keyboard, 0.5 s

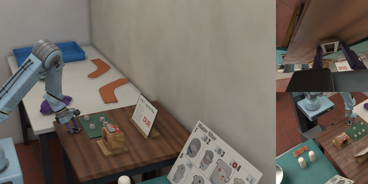R -335 974 1655, 40 91 -12, 27 1 96, 46. Base. Camera 991, 0 42 91, 100 1 0

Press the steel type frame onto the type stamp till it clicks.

> d1 f1 w3 x22
